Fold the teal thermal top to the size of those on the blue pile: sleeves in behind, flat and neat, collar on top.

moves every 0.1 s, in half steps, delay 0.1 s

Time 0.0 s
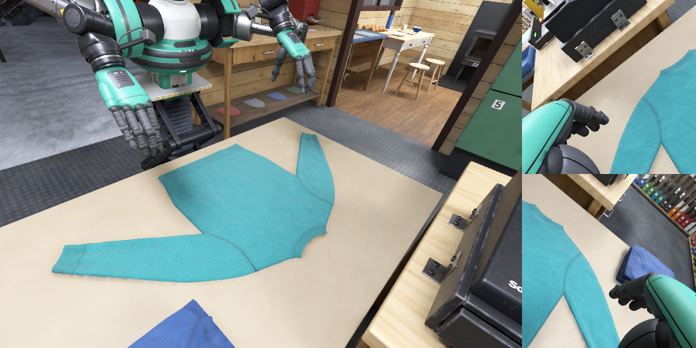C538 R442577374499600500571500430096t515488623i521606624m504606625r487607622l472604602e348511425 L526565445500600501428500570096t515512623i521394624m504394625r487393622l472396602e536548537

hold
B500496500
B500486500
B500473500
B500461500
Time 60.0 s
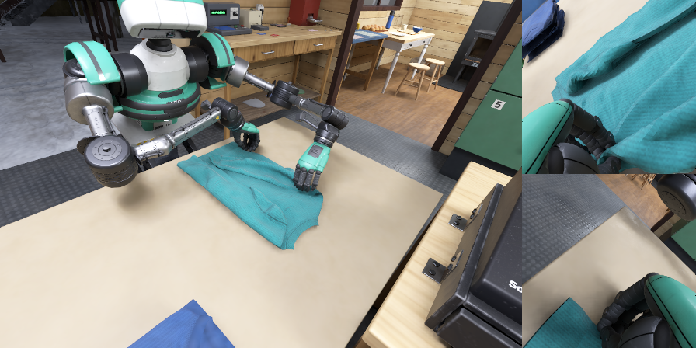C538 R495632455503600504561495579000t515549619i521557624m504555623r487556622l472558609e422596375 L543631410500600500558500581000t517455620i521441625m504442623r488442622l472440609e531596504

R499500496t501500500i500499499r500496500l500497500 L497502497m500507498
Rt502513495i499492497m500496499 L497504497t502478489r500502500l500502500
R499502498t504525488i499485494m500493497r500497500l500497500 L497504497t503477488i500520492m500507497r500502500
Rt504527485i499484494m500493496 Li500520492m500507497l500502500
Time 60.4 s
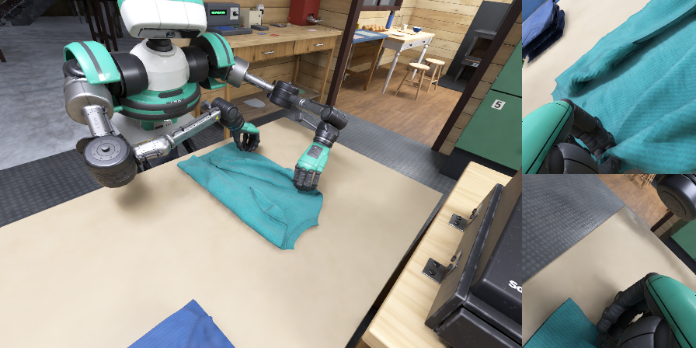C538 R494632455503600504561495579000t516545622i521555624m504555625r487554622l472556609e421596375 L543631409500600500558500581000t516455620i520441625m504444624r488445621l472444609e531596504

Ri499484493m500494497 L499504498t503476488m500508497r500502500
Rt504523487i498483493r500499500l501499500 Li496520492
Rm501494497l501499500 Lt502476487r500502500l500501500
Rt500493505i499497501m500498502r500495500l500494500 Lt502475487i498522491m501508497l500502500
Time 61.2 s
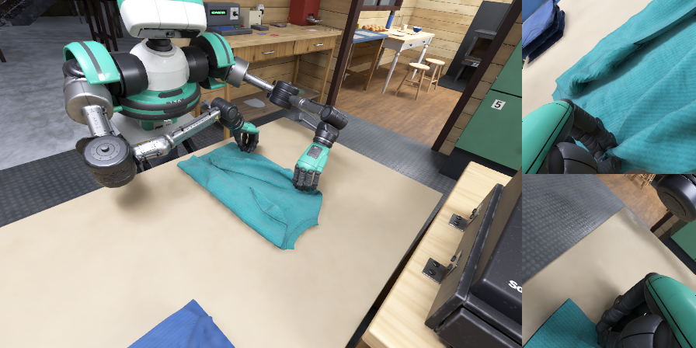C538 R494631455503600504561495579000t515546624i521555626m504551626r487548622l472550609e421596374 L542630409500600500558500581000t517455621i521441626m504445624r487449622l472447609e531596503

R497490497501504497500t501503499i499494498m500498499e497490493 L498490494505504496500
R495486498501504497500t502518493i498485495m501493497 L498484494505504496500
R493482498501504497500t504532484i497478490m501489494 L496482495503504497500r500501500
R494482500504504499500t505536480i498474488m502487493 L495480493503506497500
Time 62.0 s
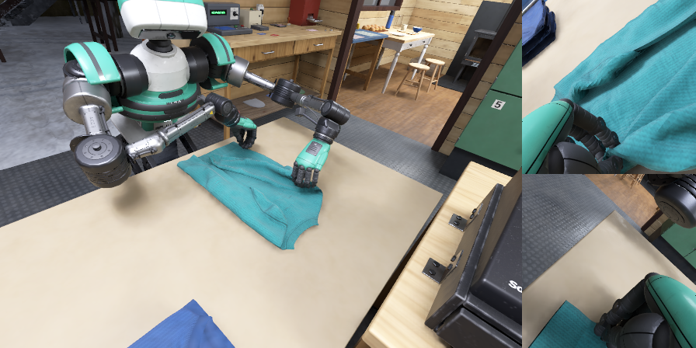C538 R493626454505600506565492576000t513552623i522553626m502547625r487547622l472549609e419594372 L542625407505600505562493578000t518455622i524441626m504447624r487450622l472448609e532592498

Rm501503500 Lt502473485m500508496
Rl500503500 Ll500501500
Rt500498500i500496499
Rt500499499i500497499 Li498524490
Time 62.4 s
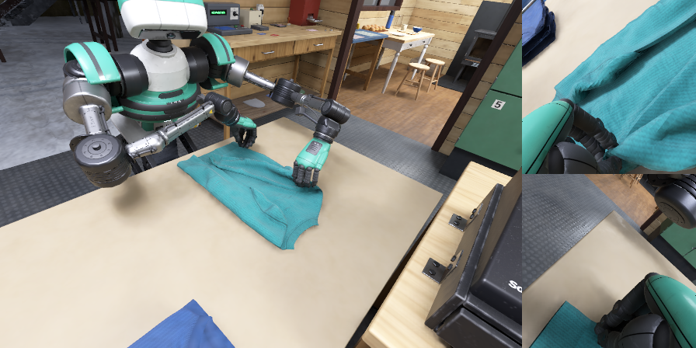C538 R493626454505600506565492576000t514546624i521553626m504548624r487551622l472553609e419594372 L542625407505600505562493578000t517454622i522441626m504447624r487450622l472449609e532592498

Rt500497499i500498499m499503501 Lr500501500
Ri500498499
Rt500498500
Rt500501499i500499499 Li500525489m501508496
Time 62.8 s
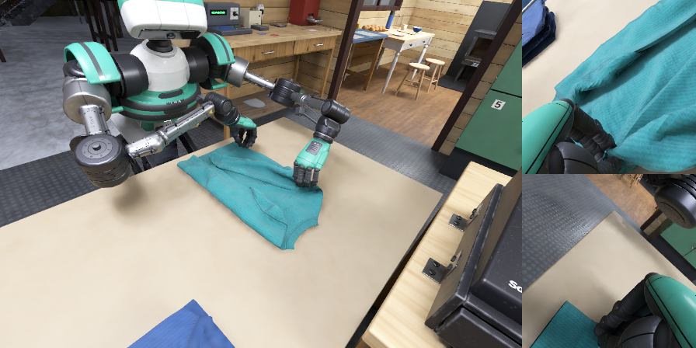C538 R493626454505600506565492576000t514544623i522551626m503549625r487551622l472553609e419594372 L542625407505600505562493578000t516455622i519441627m503447624r487451622l472449609e532592498

hold
hold
hold
R501500504t501502499i501501500
R504500505498498501500t501500500i501503501r500501500l500501500
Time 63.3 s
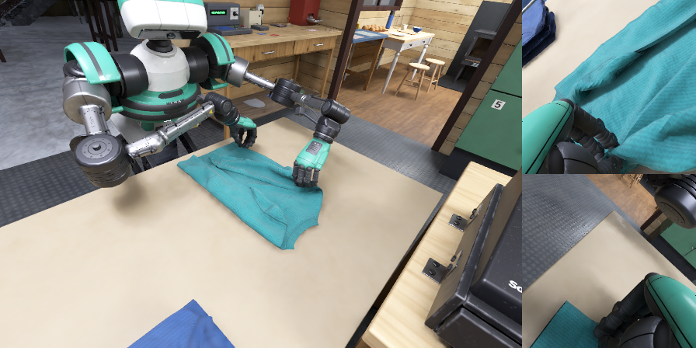C538 R493626454505600506565492576000t513543623i522549625m503551625r487551622l472553609e419594372 L542625407505600505562493578000t518455622i523442627m503448624r487451622l472449609e532592498

R507500508t501493500i501506500m499506500r500506500l500506500
R509500507497496503500i501507501m500504500r500504500l500504500
R509500507497496503500t500489501i500512501m501509500r500508500l500507500
R510500509497496503500t500487501i500515501m501512500r500512500l500508500
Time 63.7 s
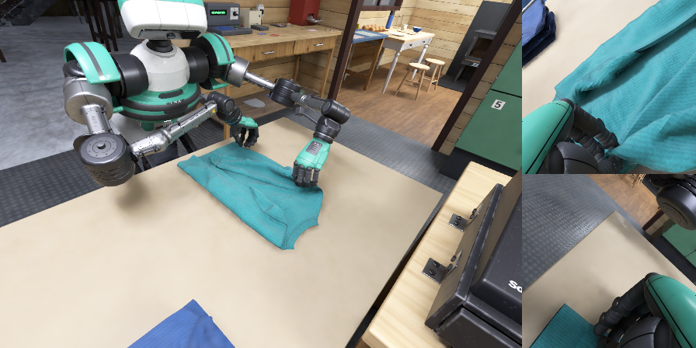C538 R494626455504600505564494577000t514538623i523553626m503554625r487555621l472557609e421593373 L542625407505600505562493578000t518455622i523442627m503448624r487451622l472449609e532592498

R507502508t500485501i500516500m501512500r500516500l499514500
R507502506498498501500i499512499m500512500l500512500
R503500503t501494500i499506499l500509500
hold
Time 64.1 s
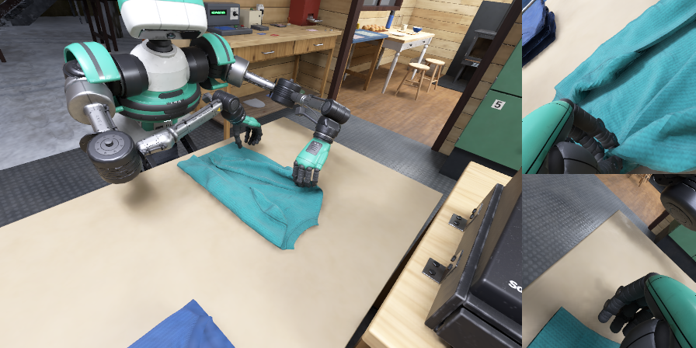C538 R496627457502600503562496578030t513523624i523570626m504567625r487570622l472570609e424593375 L542625407505600505562493578000t518455622i523442627m503448624r487451622l472449609e532592498

R500504500
R500508500498500501500
R501512502t501501501i499499500
R501512502498498501500
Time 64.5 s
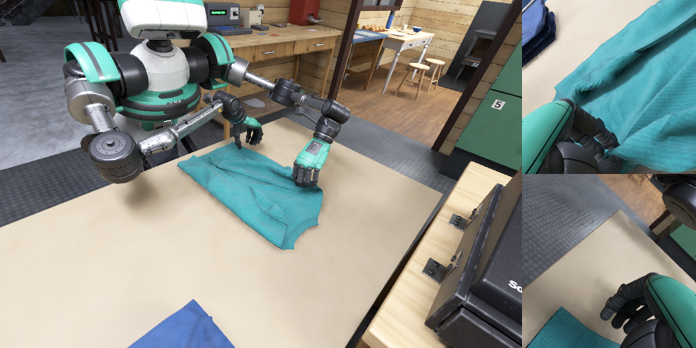C538 R496627457502600502562497578036t514521624i522572626m504572625r487572622l472573609e425593375 L542625407505600505562493578000t518455622i523442627m503448624r487451622l472449609e532592498

R503514501
R503514501
R501512502501498502500
R500510500
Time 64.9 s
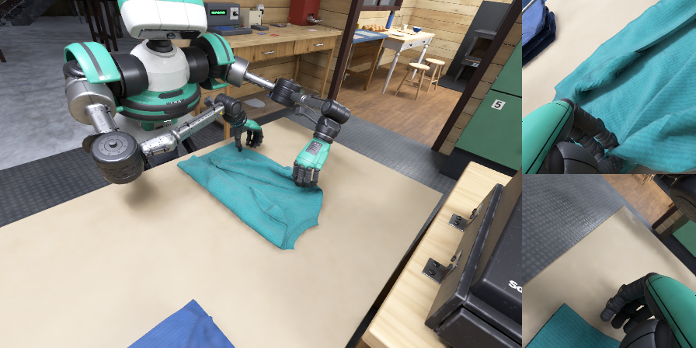C538 R496630457502600502561498579034t515522625i521571626m504572625r487572622l472573609e425594376 L542625407505600505562493578000t518455622i523442627m503448624r487451622l472449609e532592498

R500506500
hold
hold
R501504502491500505500
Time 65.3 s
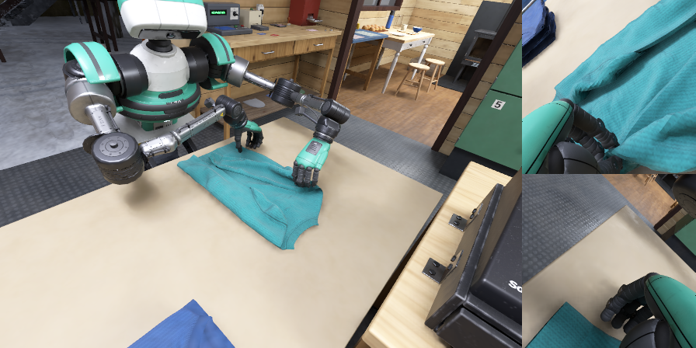C538 R496631457501600502561498580034t515522625i521571626m504572625r487572622l472573609e425595376 L542625407505600505562493578000t518455622i523442627m503448624r487451622l472449609e532592498

R501504502486500509500t500501500i500499500r500498500l500498500
R500504500489500506500t500505499i500497499m501498499r500494500l500494500
Rt501510498i500495499m501497499r500494500
R497504497498500501500t501518496i500491498m500495499
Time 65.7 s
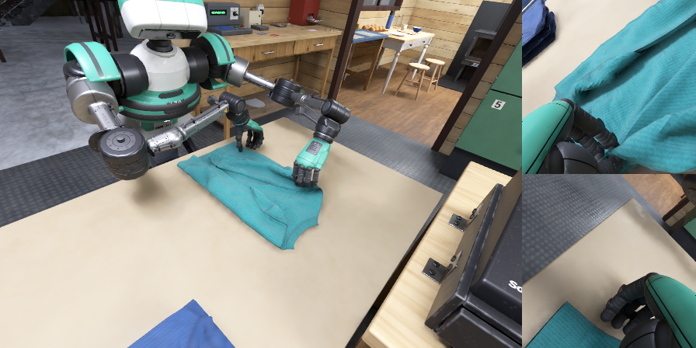C538 R496631457497600496560505580031t515525624i521570625m504571625r487569622l472570609e429592378 L542625407505600505562493578000t518455622i523442627m503448624r487451622l472449609e532592498

Rt502518495i500490498m500495499r500498500
R499502496t502523491i500487496m500493498r500498500l500498500
R499500496t502516493i500490497m500493498r500496500l500497500
R497500497t501508497i500493499m500495499l500496500
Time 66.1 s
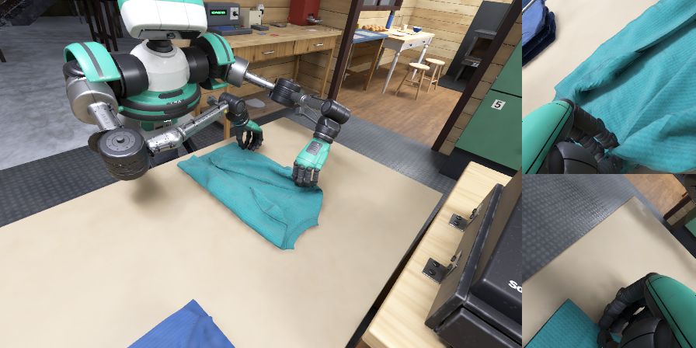C538 R496632456497600495560506580000t517547618i521558622m504564623r487565622l472567609e429592378 L542625407505600505562493578000t518455622i523442627m503448624r487451622l472449609e532592498

Rt500502500m500497500r500496500l501496500
R497500499t500501501m500498501r500497500l501497500
R499500496t500501501m500498501r500496500l500497500
R499500496t500501501l500497500
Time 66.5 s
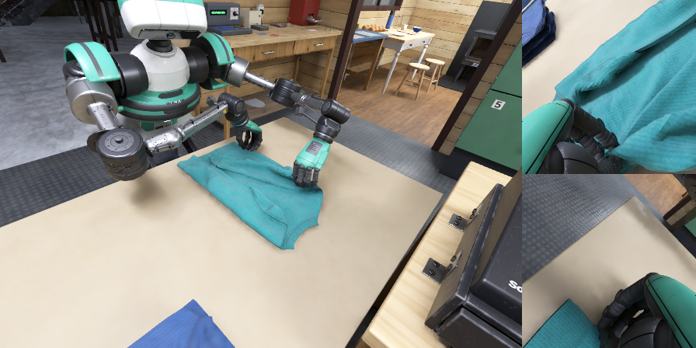C538 R496632456497600495560506580000t516548618i521557623m504560623r487560622l473562609e428592377 L542625407505600505562493578000t518455622i523442627m503448624r487451622l472449609e532592498

Rt500500501i499496500m500498500r500497500l500497500
R497500499t500500501i499497500m500499500r500498500l500497500
Rt501502499i500495499m500498500r500498500
R497502497t501505498i500494498m500498500r500498500l500498500
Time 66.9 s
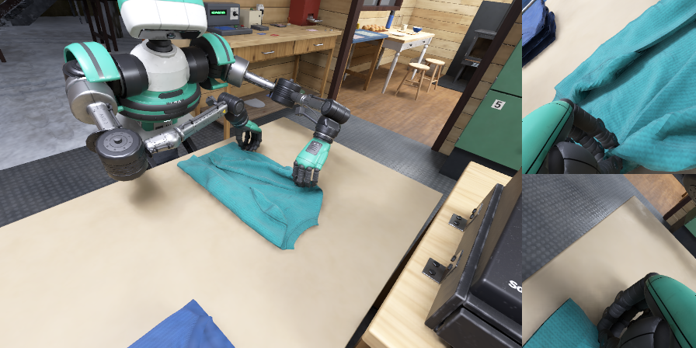C538 R495632456497600495560506580000t516546620i520556624m504558624r487557622l472559609e428592377 L542625407505600505562493578000t518455622i523442627m503448624r487451622l472449609e532592498

Rt501507497i500493497m500497499r500498500l500498500
R497502497t501511496i499491497m500496499
Rt502515493i499488495m500496498
Rt503519490i499485494m500495498r500499500l500499500
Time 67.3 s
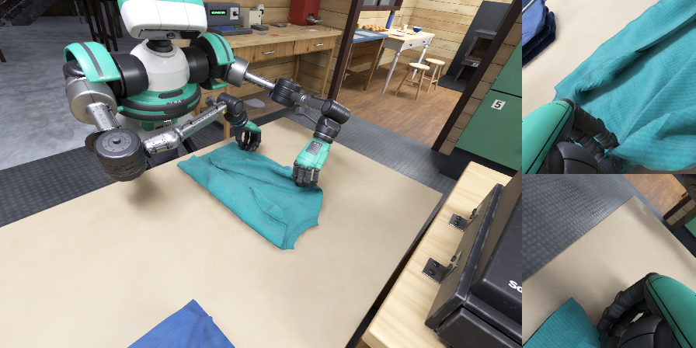C538 R495632455497600495560506580000t515549620i521556624m504555623r487555622l472557609e427592377 L542625407505600505562493578000t518455622i523442627m503448624r487451622l472449609e532592498

R499502496t504519489i499484493m500495498r500498500l500499500
Ri499483493
R497502497t504518490m501495498l500499500
Ri500482493m501495498r500499500l500499500
Rt501491506i502498501m500499503r500495500l500494500
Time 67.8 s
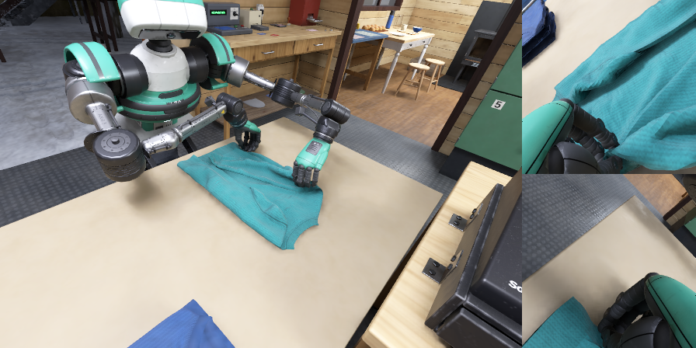C538 R495632455497600495560506580000t514551619i519557624m504554623r487553622l472555609e427592376 L542625407505600505562493578000t518455622i523442627m503448624r487451622l472449609e532592498

Ri502497501
Rt500494505i502496501m500498502r500495500l501495500
Rt500500502i501494500m500495500
Rt500504500i500494499m500494500
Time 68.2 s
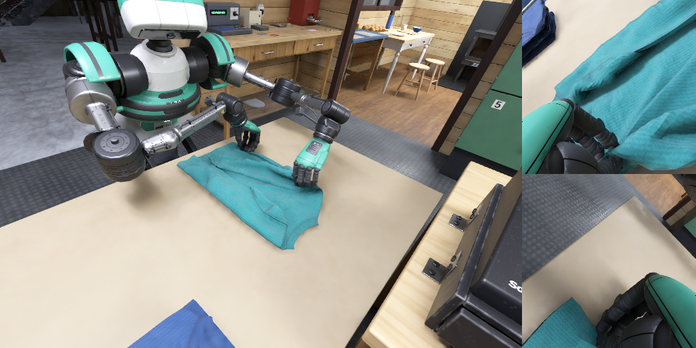C538 R495631455497600495560506580000t515543624i521554626m504552626r487549622l472550610e426592376 L542625407505600505562493578000t518455622i523442627m503448624r487451622l472449609e532592498

Rt501506498m500498499
Rt502520492i499488495m501495497
Rt504534484i498479491m501490495
Rt505539480i497476489m501488494
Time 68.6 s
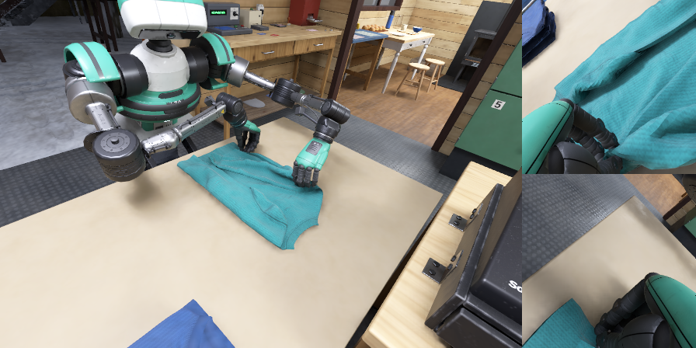C538 R495631455497600495560506580000t514544625i522552626m504549625r487547622l473549610e426592376 L542625407505600505562493578000t518455622i523442627m503448624r487451622l472449609e532592498

hold
hold
hold
hold
R497498499502502499500
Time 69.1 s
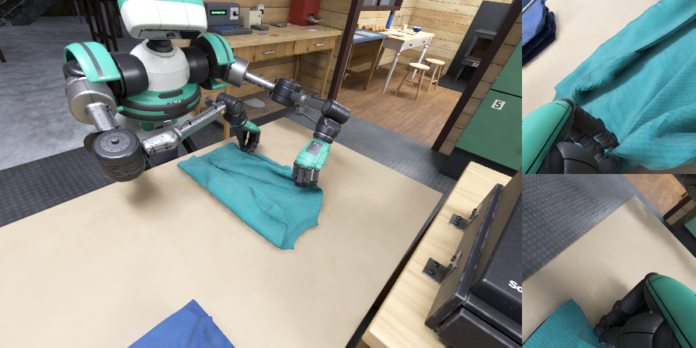C538 R495631455497600495560506580000t514549624i522551626m505548625r487547622l473549610e426592376 L542625407505600505562493578000t518455622i523442627m503448624r487451622l472449609e532592498

R497494499504502499500
R497488499505502496500
R496484500507502495500
R496484500507504495500
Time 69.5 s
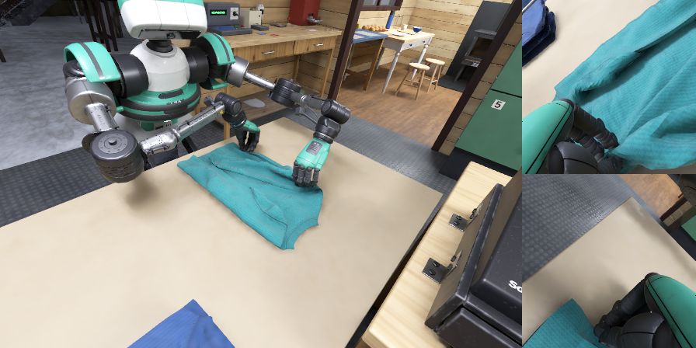C538 R494630454498600497561504579000t514549624i522551626m505548626r487547622l473549610e425593375 L542625407505600505562493578000t518455622i523442627m503448624r487451622l472449609e532592498

R495484498507504495500
R497486497505502496500
R497488499503502497500
R498492501
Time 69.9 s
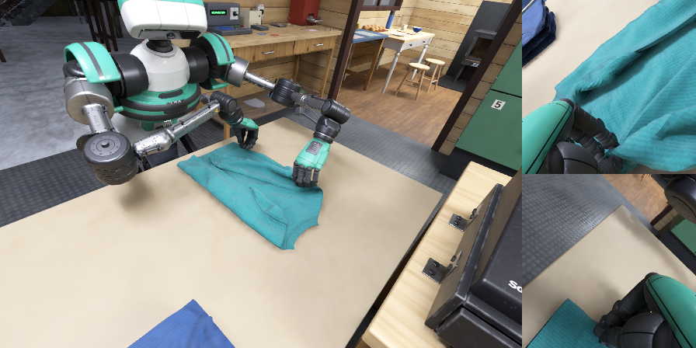C538 R494627454501600502563498578000t514549624i522551626m505548626r487547622l473549610e422593374 L542625407505600505562493578000t518455622i523442627m503448624r487451622l472449609e532592498

hold
Rt501495501i499499500m499502500r500504500l500504500
Rt500494500i499500500m499503500
Rt500494500i500499500r500503500
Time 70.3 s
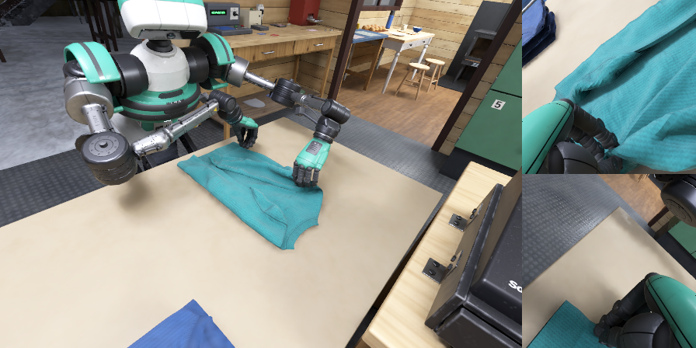C538 R493626454502600502564497577000t514548624i522552626m505548626r487548622l473550610e422593373 L542625407505600505562493578000t518455622i523442627m503448624r487451622l472449609e532592498

Rt499496499m499502500
Rt500499499i501497499
Rt500502498m499500500
Rt501504499i500499500m500499500
